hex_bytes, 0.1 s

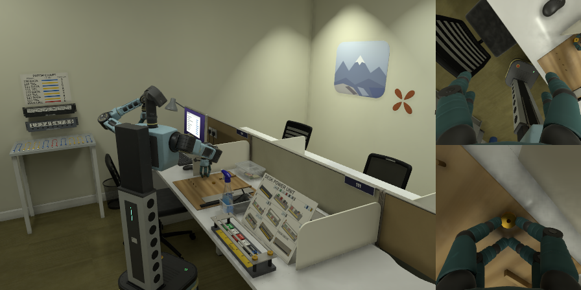R -108 897 2238, 0 100 0, 35 0 94, 18, tips 19 -17 130, 19 18 131, -19 6 127, -19 -7 127. L -512 546 2259, 0 100 0, 97 0 -25, 112, tips 19 66 131, 19 -66 131, -19 -66 131, -19 66 131. Base. Camera 1672, -1 28 96, 100 2 0

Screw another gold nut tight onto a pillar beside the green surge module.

8048017CB800800800F78800800800800800800800800800800800800800800800800800800000800800800800800800800800800800800800800800800
